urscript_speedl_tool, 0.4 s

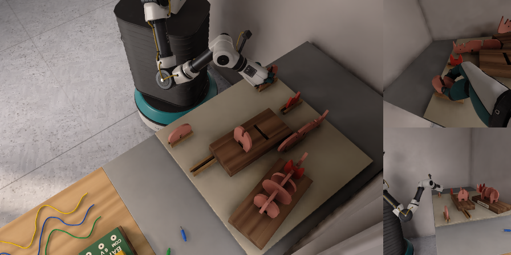R 276 927 805, 60 67 44, 58 0 -81, 4, tips 15 37 124, 23 56 125, 6 56 125, -10 41 58, -20 38 55. Base. Camera 1008, -3 85 52, 100 3 0

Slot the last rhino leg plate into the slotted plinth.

speedl(in_tool([0.023, 0.001, -0.021, 0.00, 0.00, 0.00]), a=5)
rq_move(255)
set_thumb([0.000, 0.000, 0.000])
set_index([0.000, 0.000, 0.000])
set_middle([0.000, 0.000, 0.000])
set_ring([0.000, 0.000, 0.000])
set_little([0.003, -0.004, 0.004])
set_base([0.000, 0.000, 0.000])
